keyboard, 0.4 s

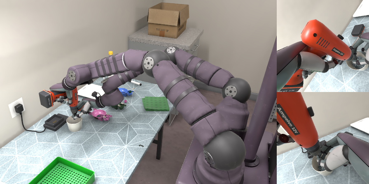R -322 747 1032, -67 61 -42, -54 0 84, 0, tips 17 35 139, 23 45 139, 7 47 139, -9 36 57, -23 35 52. L -366 641 970, -24 97 -10, 73 11 -68, 0, tips 57 -44 129, 18 -23 101, 5 -25 73, -8 -21 68, -19 -20 78. Camera 1505, 1 50 87, 100 -2 0

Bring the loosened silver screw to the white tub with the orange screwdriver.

R> thumb 1 4 -1 index -1 -2 -1 middle 0 -1 0 L> r20 s1
